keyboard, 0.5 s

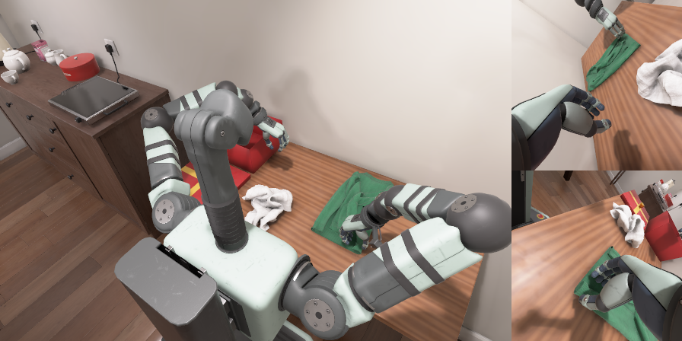R 197 829 557, 16 98 -11, -79 19 58, 36, tips 13 15 105, 17 64 105, 3 63 105, -10 64 102. L -11 713 884, 4 100 9, -93 0 36, 18, tips 13 -24 105, 18 -54 106, 3 -55 106, -11 -54 102. Base. Camera 863, -8 67 73, 99 11 0

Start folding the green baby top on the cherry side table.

R> d5 f3 s4 i3 j5
